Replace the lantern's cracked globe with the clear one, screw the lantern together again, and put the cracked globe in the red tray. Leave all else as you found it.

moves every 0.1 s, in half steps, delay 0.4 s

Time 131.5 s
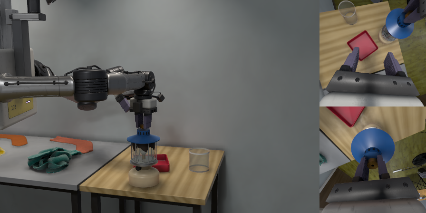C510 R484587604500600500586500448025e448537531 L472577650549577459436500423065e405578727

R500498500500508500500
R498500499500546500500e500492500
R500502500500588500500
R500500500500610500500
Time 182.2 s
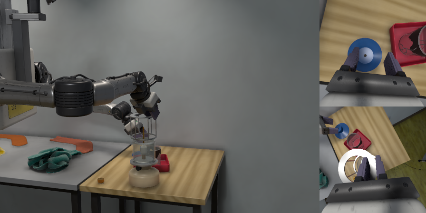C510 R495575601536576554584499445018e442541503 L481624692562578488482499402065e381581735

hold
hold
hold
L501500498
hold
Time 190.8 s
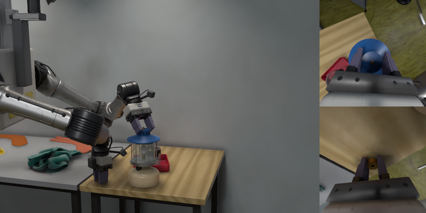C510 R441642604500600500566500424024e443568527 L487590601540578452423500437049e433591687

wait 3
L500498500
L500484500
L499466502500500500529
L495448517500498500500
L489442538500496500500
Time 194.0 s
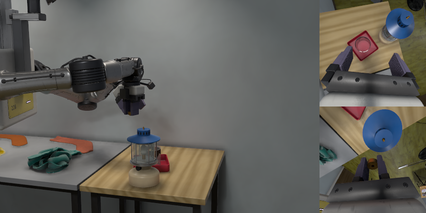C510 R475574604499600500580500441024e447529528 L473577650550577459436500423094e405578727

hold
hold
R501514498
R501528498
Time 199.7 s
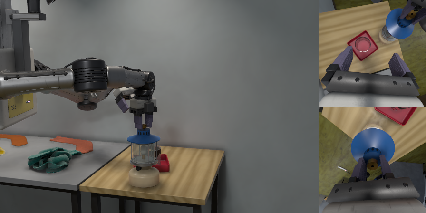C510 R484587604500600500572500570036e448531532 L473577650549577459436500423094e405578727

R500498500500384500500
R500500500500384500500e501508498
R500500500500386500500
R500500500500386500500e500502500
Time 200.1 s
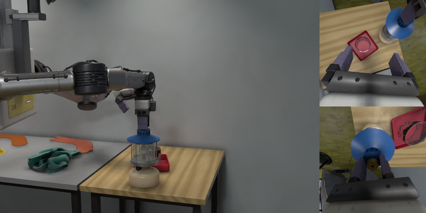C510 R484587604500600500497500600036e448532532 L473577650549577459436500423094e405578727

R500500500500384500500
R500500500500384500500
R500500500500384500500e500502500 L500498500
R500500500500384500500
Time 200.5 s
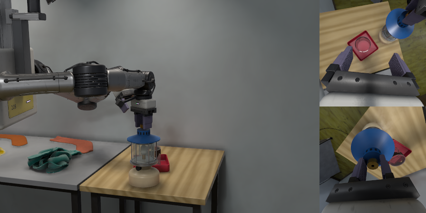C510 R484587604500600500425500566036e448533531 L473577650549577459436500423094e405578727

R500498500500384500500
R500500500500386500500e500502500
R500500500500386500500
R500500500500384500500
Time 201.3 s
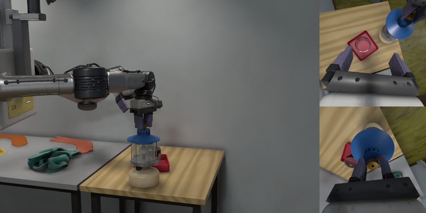C510 R484587604500600500440500420036e448535531 L473577650549577459436500423094e405578727

R500500500500386500500e500502500
R500500500500392500500
R500498500500430500500
R500500500500472500500
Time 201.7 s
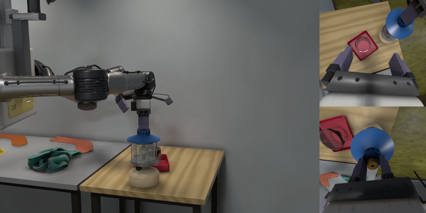C510 R484587604500600500518500402036e448536531 L473577650549577459436500423094e405578727

hold
hold
hold
hold
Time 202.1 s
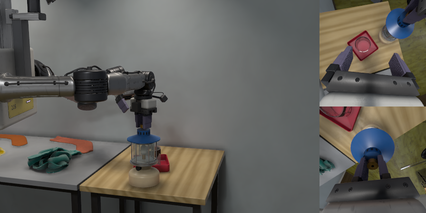C510 R484587604500600499577500436026e448537531 L473577650549577459436500423094e405578727

R500500500500546500500e499496498
R501500498500592500500
R501502498500614500500e500494500
R501502498501616498500
R500502500501616498500
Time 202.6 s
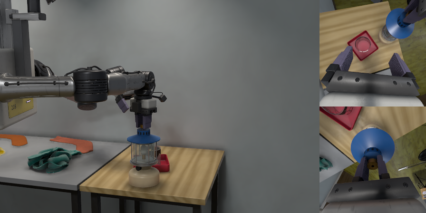C510 R484587604500600500577500436025e448537531 L473577650549577459436500423094e405578727

R500502500500616500500e499496498
R500502500501616498500
R500502500501616498500
R500502500500616500500e500498500
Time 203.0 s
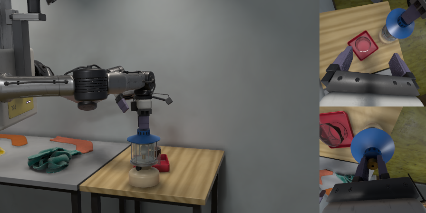C510 R484587604500600500507500400025e448536531 L473577650549577459436500423094e405578727

R500502500500616500500
R500502500498616499500
R500502500498618499500e499494502
R500502500498616499500
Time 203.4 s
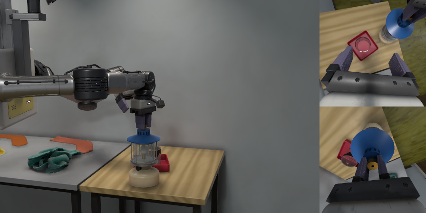C510 R484587604500600500432500427025e448536531 L473577650549577459436500423094e405578727

R500502500498616499500e498490499
R500502500498616499500
R500502500498616499500
R500502500498616499500e498492499
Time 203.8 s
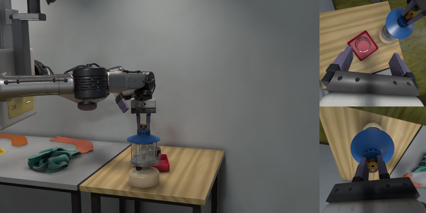C510 R484587604500600500400500501025e448535531 L473577650549577459436500423094e405578727

R500502500500616500500
R500502500500616500500
R502502501500616500500e499490504
R502502501500618500500
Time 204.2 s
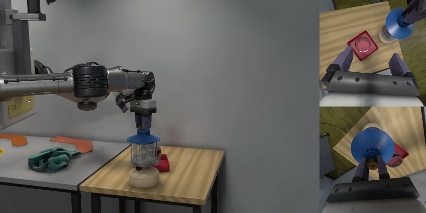C510 R484587604500600500433500574025e448534531 L473577650549577459436500423094e405578727

R501502498500618500500
R501502498500616500500
R501502498500616500500e501490504
R501502498500616500500
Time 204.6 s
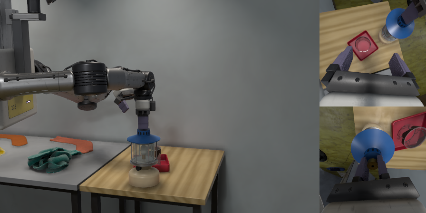C510 R484587604500600500509500600025e448532531 L473577650549577459436500423094e405578727

R501502498500616500500
R501502498500616500500e499488504
R501502498500608500511
R501502498500570500500
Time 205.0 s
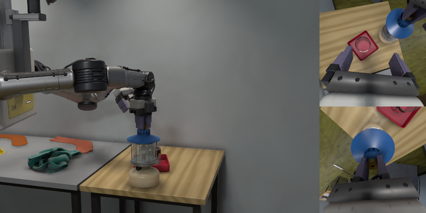C510 R484587604500600500580500560025e448530532 L473577650549577459436500423094e405578727

R501500498500530500500
hold
hold
hold
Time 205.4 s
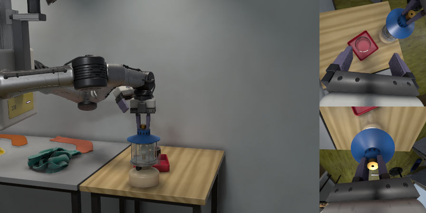C510 R484587604500600500599500487025e447528532 L473577650549577459436500423094e405578727

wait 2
R500500500500454500500
R500500500500408500500
R500500500500386500500e501510496
R500500500500384500500
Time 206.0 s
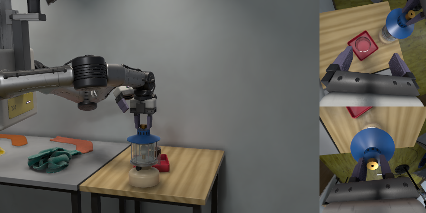C510 R484587604500600500598500481036e447528532 L473577650549577459436500423094e405578727

R500500500500384500500e501506498
R500502500499384502500
R499500502500384500500
R499500502500386500500e500504500
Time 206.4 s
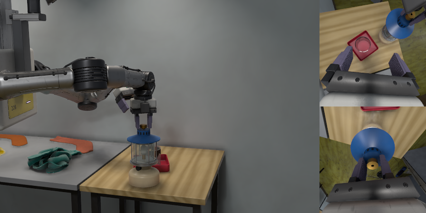C510 R484587604500600500595500532036e448530532 L473577650549577459436500423094e405578727

R500500500500386500500
R500500500500384500500
R500502500500384500500e501508498
R500500500500384500500
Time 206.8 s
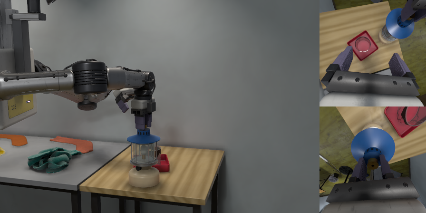C510 R484587604500600500541500591036e448532532 L473577650549577459436500423094e405578727

R500500500498384499500
R500500500500386500500e500502500
R500500500500386500500
R500500500500384500500
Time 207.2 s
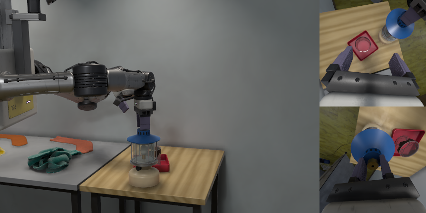C510 R484587604500600500461500592036e448533531 L473577650549577459436500423094e405578727

R500500500500384500500
R500500500500384500500e500502500
R500500500500384500500
R500500500500384500500
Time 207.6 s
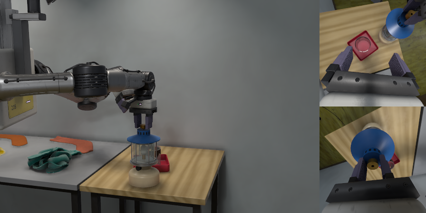C510 R484587604500600500406500534036e448534531 L473577650549577459436500423094e405578727

R500500500500386500500e500502500
R500500500500386500500
R500498500500384500500
R500500500500384500500e500504500
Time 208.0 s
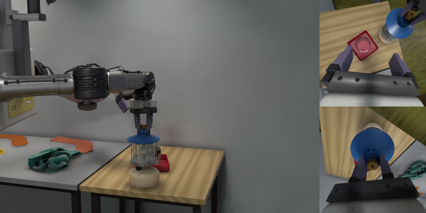C510 R484587604500600500407500463036e448535531 L473577650549577459436500423094e405578727

R500500500500384500500
R500502500500384500464
R500502500500386500500e499500498
R500500500500392500500
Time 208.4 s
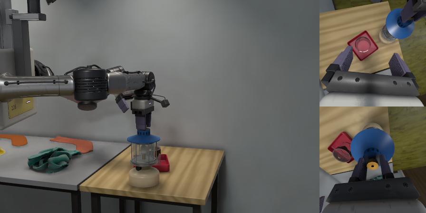C510 R484587604500600500473500404036e448536531 L473577650549577459436500423094e405578727

R502498501500430500500
R500500500500472500500
hold
hold
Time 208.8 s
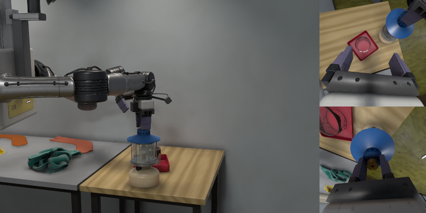C510 R484587604500600500552500415036e448537531 L473577650549577459436500423094e405578727

hold
hold
R500500500500546500500
R502502501500592500500e499496498
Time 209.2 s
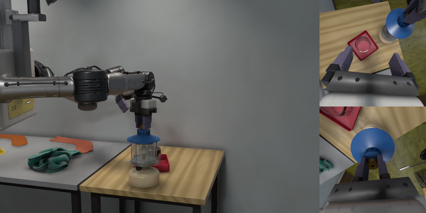C510 R484587604500600500576500435025e448537531 L473577650550577459436500423094e406579727

R502502501500614500500 Le498500499
R502502501500616500500
R501502498501616498500e499498496 L500502500
R501502498501616498500
R502502499500616500500e500494500
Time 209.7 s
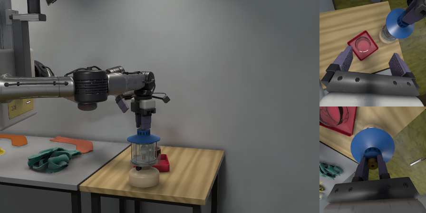C510 R484587604500600500553500415025e448537531 L473577650549577459436500423094e405578727

R502502499500616500500
R502502499499614498500
R501502498498614499500e499494498
R501502498500616500500
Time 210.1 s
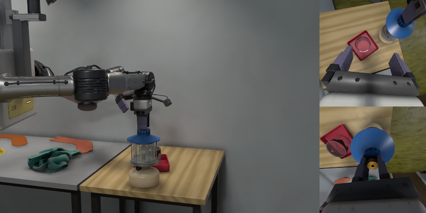C510 R484587604500600500474500404025e448536531 L473577650549577459436500423094e405579727

R501502498498616499500
R501502498498616499500e499496502
R501502498500616500500
R501502498498616499500e499494502
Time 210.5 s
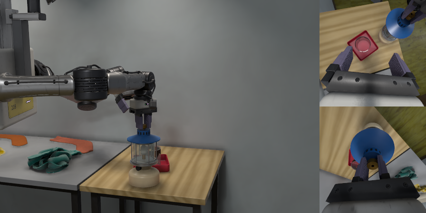C510 R484587604500600500412500453025e448536531 L473577650549577459436500423094e405578727

R501502498498616499500
R501502498500616500500e500492500
R501502498500616500500
R501502498498616499500e499488504
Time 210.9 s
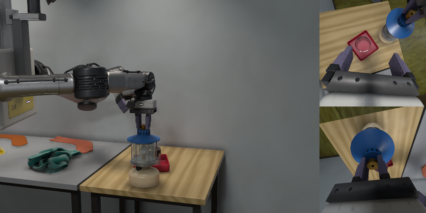C510 R484587604500600500406500533025e448535531 L473577650549577459436500423094e405579727

R501502498500616500500
R501502498500616500500
R500502500500614500500e499490502
R500504500500614500500
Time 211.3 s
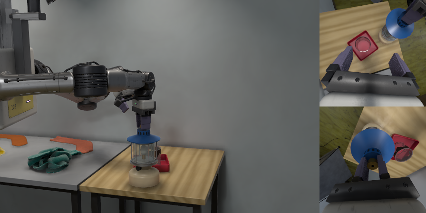C510 R484587604500600500461500592025e448533531 L473577650549577459436500423094e405578727

R500504500500616500500
R500504500500616500500e499494502
R500504500500616500500
R500504500500616500500
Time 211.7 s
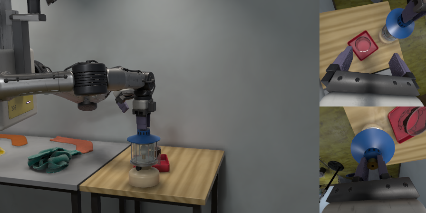C510 R484587604500600500541500591025e448532531 L473577650549577459436500423094e405579727

R500504500500608500510e499490504
R500502500500570500500
R500502500500528500500
hold
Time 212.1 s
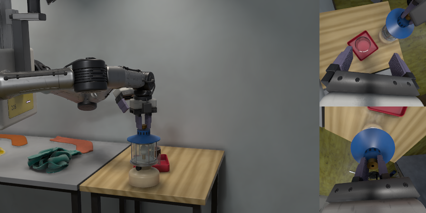C510 R484587604500600500595500532025e448530532 L473577650549577459436500423094e405578727

R500500500
hold
hold
hold
